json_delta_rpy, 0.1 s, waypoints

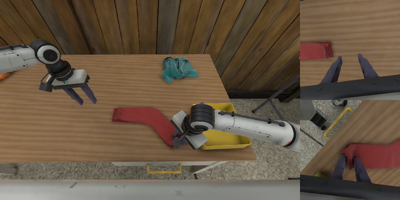R 338 -125 776, 10 7 -99, 81 58 12, 28. L 483 289 865, 1 -9 -100, -5 99 -9, 54. Base. Head 0 55. Camera 142 0 1352, 58 0 -81, 0 -100 0

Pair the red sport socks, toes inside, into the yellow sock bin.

{"right": {"position": {"x": 4.1, "y": 3.6, "z": -2.3}, "rotation": {"roll": 1.8, "pitch": -2.2, "yaw": 0.2}, "grip": 0.17}, "left": {"position": {"x": 0.1, "y": -0.2, "z": -0.6}, "rotation": {"roll": 0.1, "pitch": 0.0, "yaw": 0.1}}, "head": {"pan": 0.0, "tilt": 0.5}}
